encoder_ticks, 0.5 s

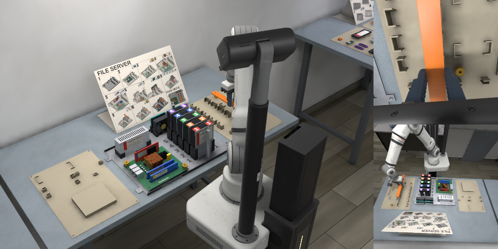R joints 46 29 104 0 46 -39, 422 -379 104, 0 0 -100, -12 -99 0, 27. Torso joints 508. Base. Camera -610 945 1208, 57 -57 -59, -71 -70 -1
2575,2383,3234,2047,2572,1604,27,508,0,0,2048

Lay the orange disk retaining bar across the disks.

2452,2247,3361,2050,2583,1724,0,508,0,0,2048
